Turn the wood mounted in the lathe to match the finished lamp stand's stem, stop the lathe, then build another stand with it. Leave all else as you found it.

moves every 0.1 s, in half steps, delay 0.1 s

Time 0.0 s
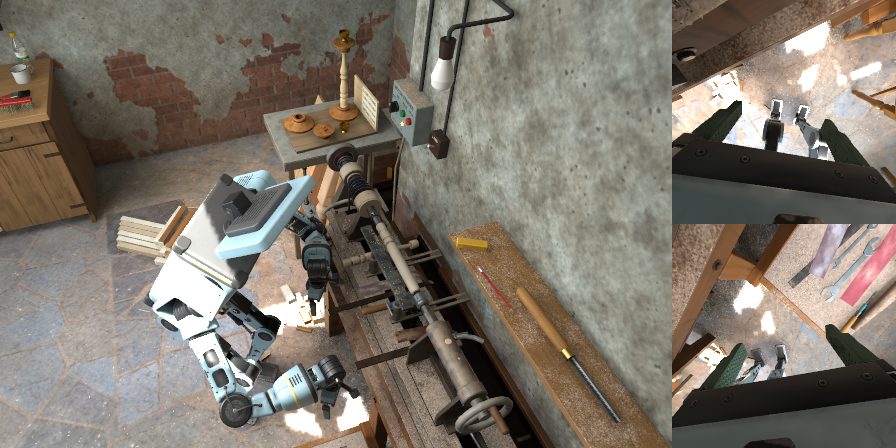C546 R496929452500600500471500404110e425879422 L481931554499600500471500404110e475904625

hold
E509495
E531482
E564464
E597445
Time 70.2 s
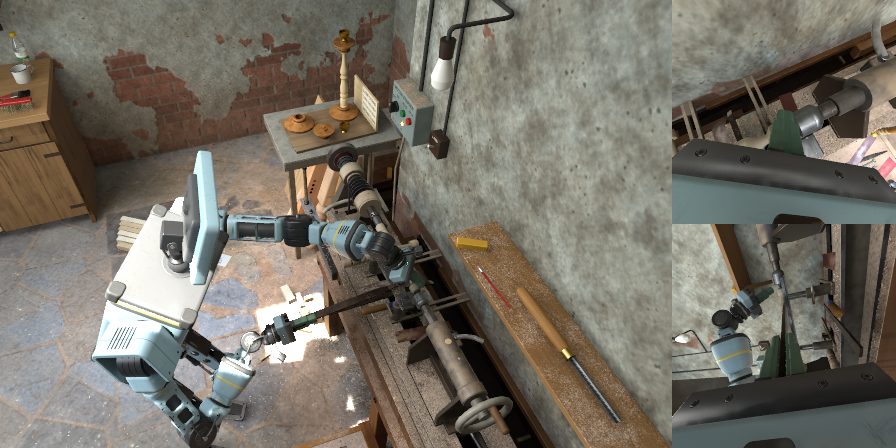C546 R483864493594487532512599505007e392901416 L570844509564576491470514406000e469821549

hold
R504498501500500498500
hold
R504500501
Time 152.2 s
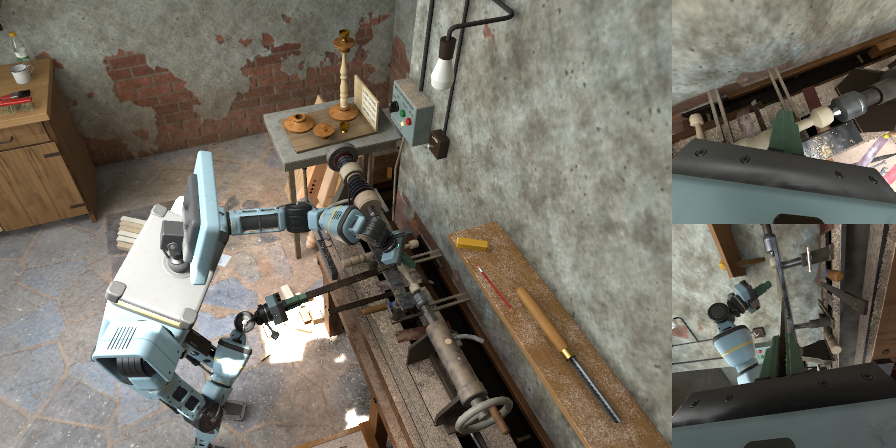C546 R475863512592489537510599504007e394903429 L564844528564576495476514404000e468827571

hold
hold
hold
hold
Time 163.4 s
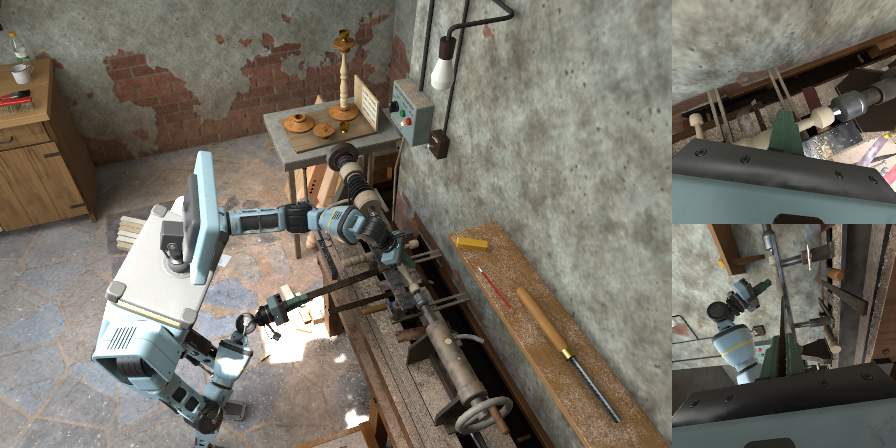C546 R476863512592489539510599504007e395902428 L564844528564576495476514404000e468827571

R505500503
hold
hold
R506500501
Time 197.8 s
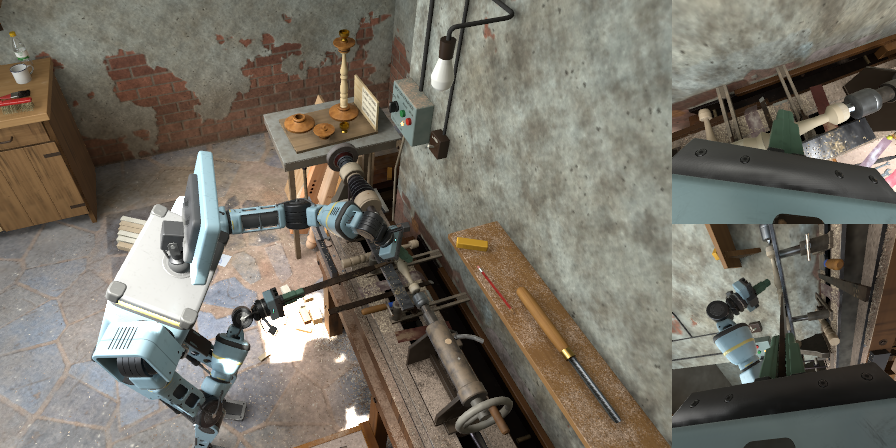C546 R472861516591492540507600502007e393903433 L562844534565576497478514403000e467829576

hold
hold
hold
hold
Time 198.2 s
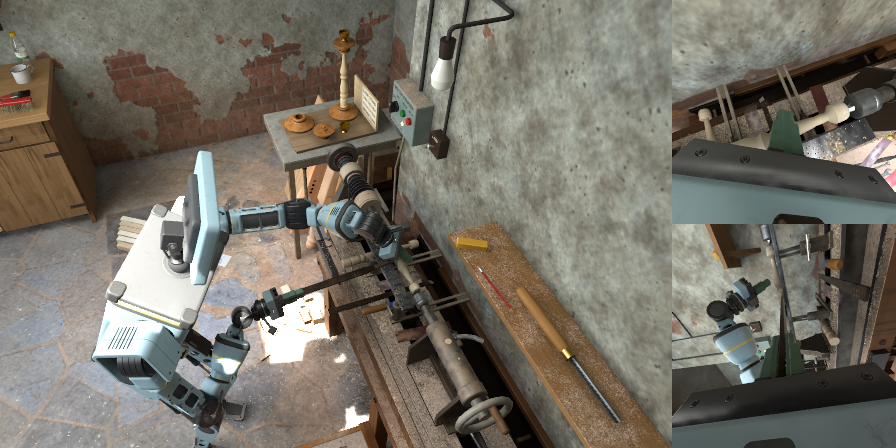C546 R472861516591493540507600502007e393903433 L562844534565576497478514403000e467829576

R499498494500498498500 L500500498
R501498488503498497500 L501500494500502500500
R505496477503500495500 L502500492
R508498473e500498475 L501500494
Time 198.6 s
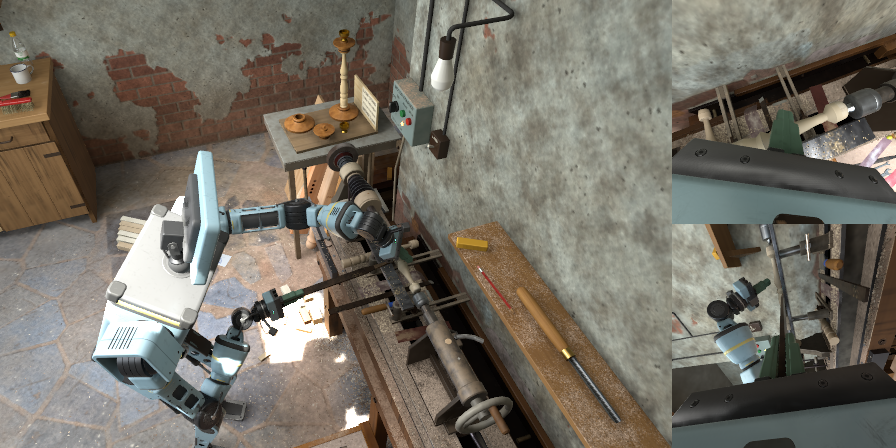C546 R472861514591492541507600503007e393903430 L562844534564576496478514404000e467829576

R508510483502502490500e492502480 L501500494
R507520495503502488500e481506492 L501500494
R512516503e489504504 L501500494
R517502506e506498508 L501498494
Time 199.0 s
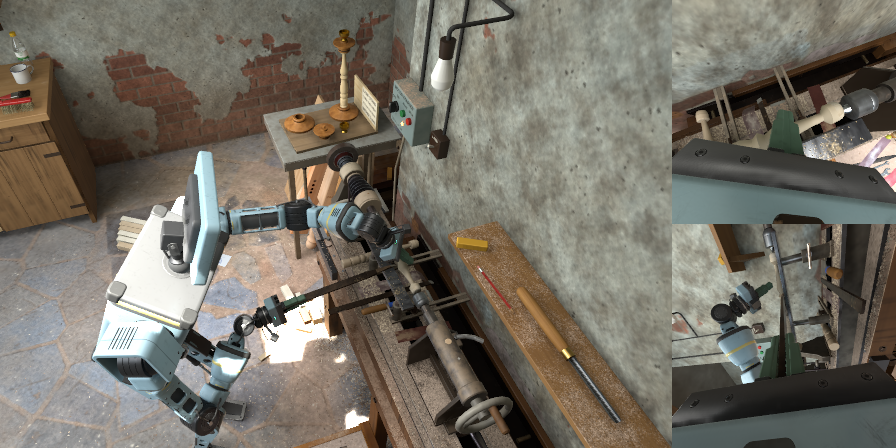C546 R474864511591488540512599504007e391904428 L563844532564576496477514404000e467828574

R513498505e509498506 L501500494
R508500502e503500503 L501500494500502500500
R504500501e500500502 L501500494
Re500500502 L501500494
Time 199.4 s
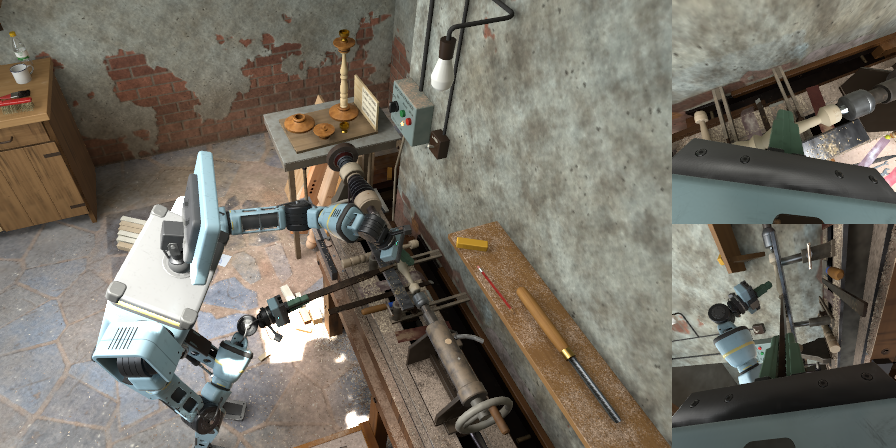C546 R476864512591487540512599504007e392903429 L563844531565576496477514404000e467828573

R504500501 L501500494
L501502494
hold
hold
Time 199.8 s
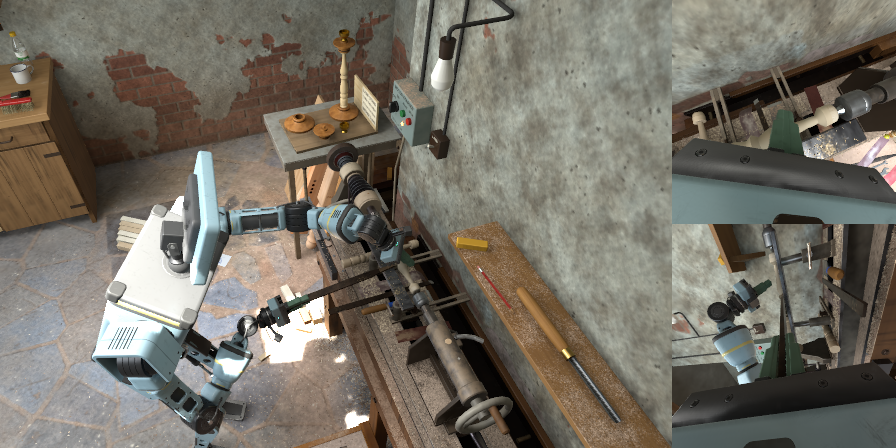C546 R476864512591487540513599504007e392903429 L563844530565576496477514404000e468828572

R504500501
hold
hold
hold
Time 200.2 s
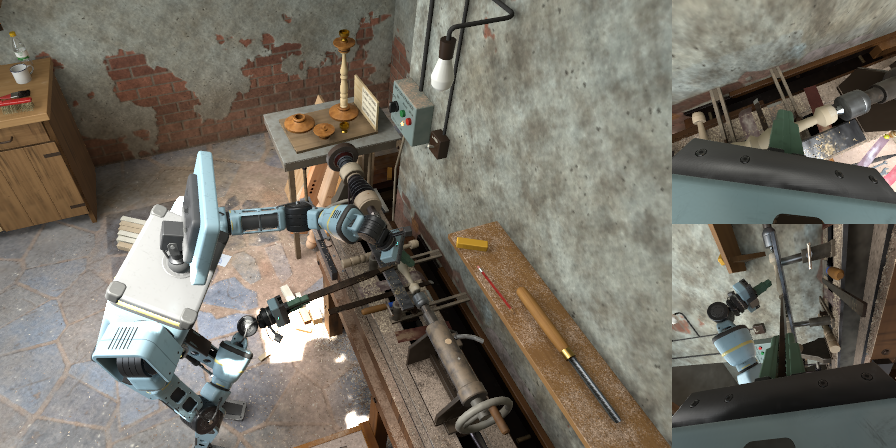C546 R476865512591486540513599504007e392903429 L563844530565576496477514404000e468828572

hold
hold
hold
hold
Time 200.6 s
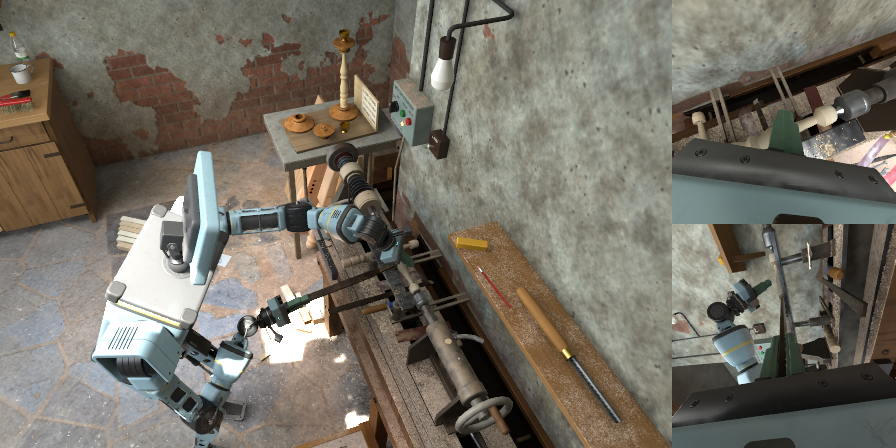C546 R476865512591487540513599504007e392903429 L563844530565576496477514404000e468828572

hold
R503500503500500500500
R500498500500500500500
R489480495499500506500
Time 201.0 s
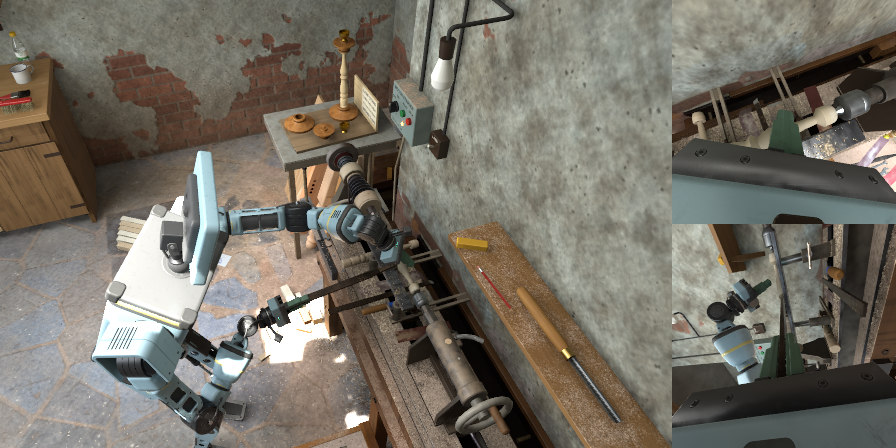C546 R476865512591487540513599505007e392903429 L563844530565576496477514404000e468828572

R481474494496500507500 L502500502
R482480500500500502500
R488490508501500496500 L498498502
R493494513 L497500503
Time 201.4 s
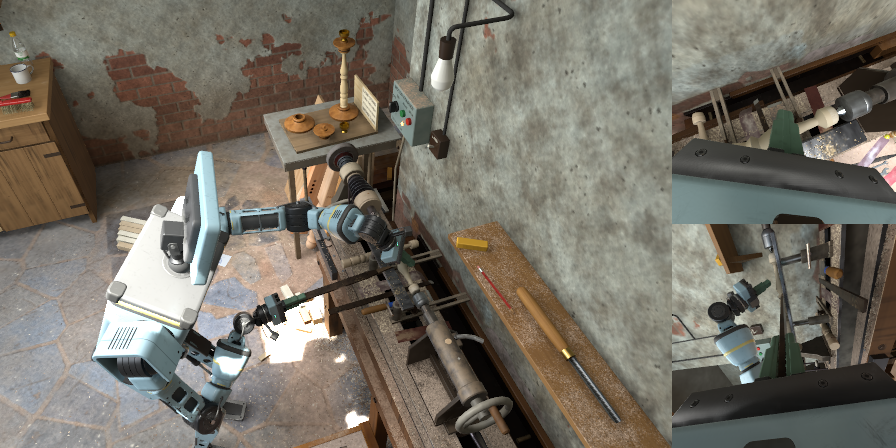C546 R473861512591492540508600503007e393903429 L564844530564576496476514404000e468828573

R495492511 L499500504
R499492506502498498500
R503492503
R506496501500500498500 L498500502
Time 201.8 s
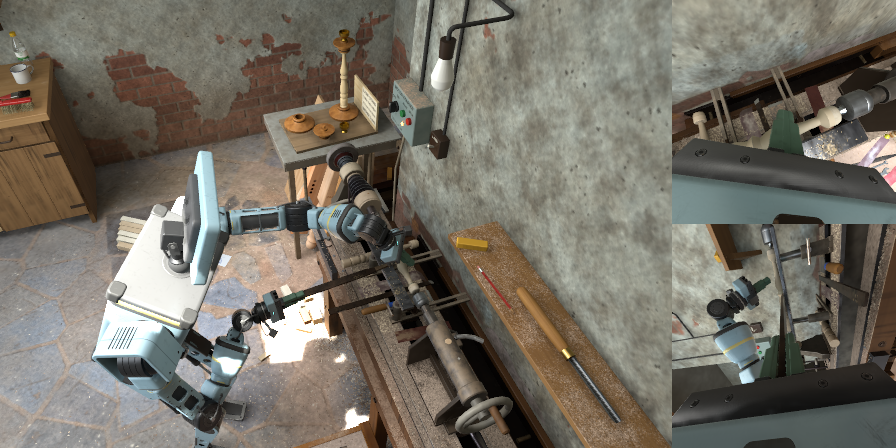C546 R473861514591493541507600503007e394903430 L563844531564576496477514404000e468828573

R506498501
R506500501 L499500504
hold
hold
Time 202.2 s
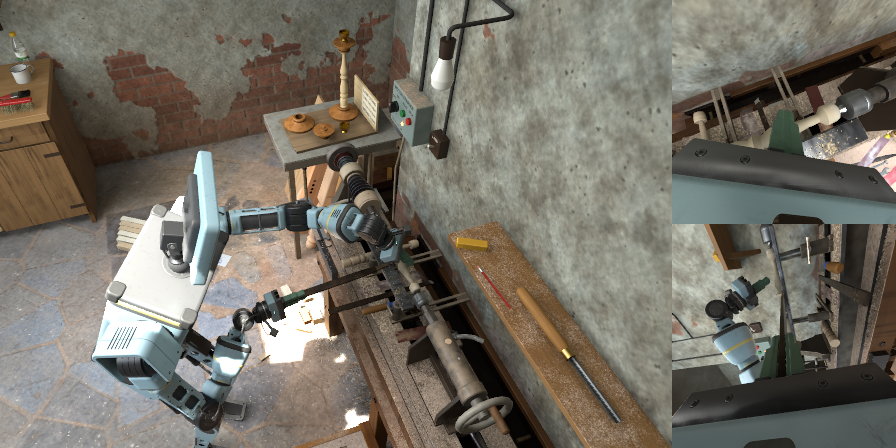C546 R473861514591492541507600502007e394903431 L563844531565576496477514404000e467828574

R504498501 L500500502
hold
L499500504
R504498501
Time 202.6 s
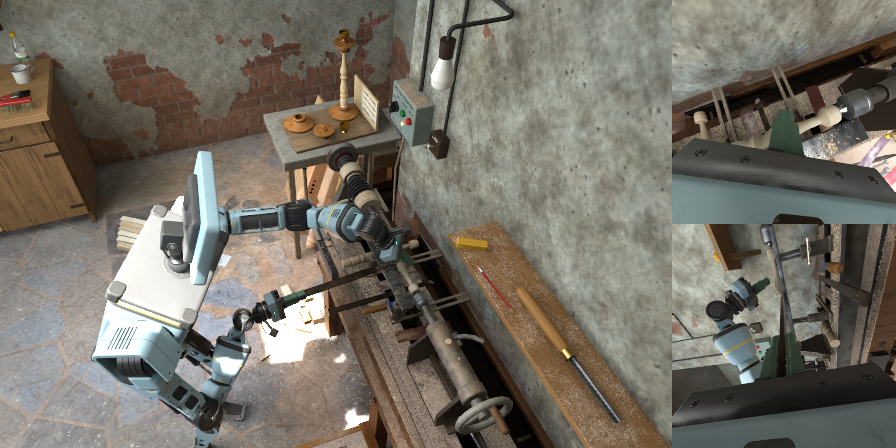C546 R473861514591493541507600502007e394903431 L563844531565576496477514404000e467828574

L502502502
hold
R502500500501500494500
R502496500
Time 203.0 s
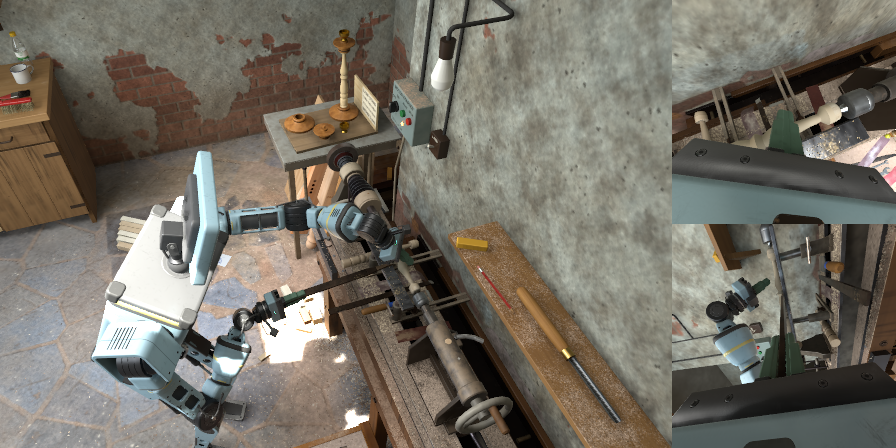C546 R473861514591492541507600503007e393903431 L563844532565576496477514404000e467828574

hold
hold
hold
hold
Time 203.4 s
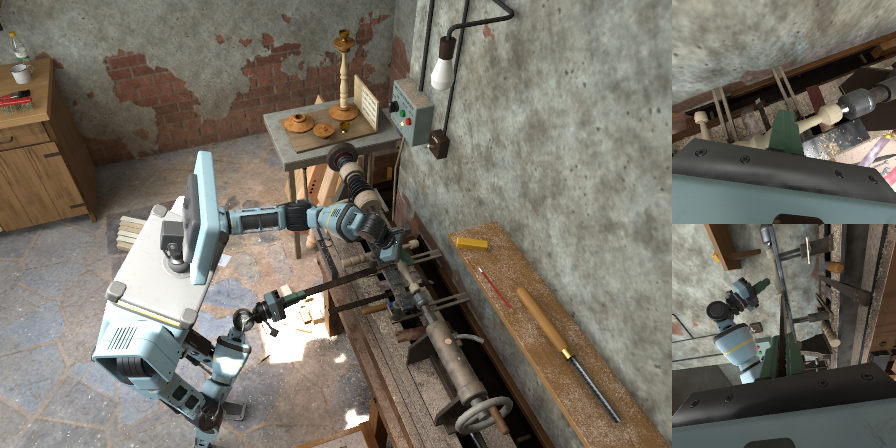C546 R473861514591492541507600503007e394903431 L563844532564576496477514404000e467828574

hold
R502496500501500496500
R504500501 L500500500500498500500
R504498501501502496500
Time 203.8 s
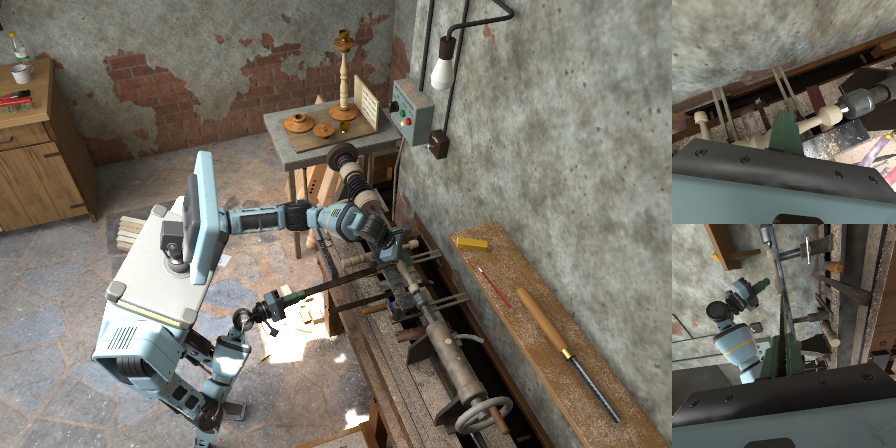C546 R474861514591492541507600503007e394903431 L563844532565576496477514404000e467828574

hold
hold
hold
hold
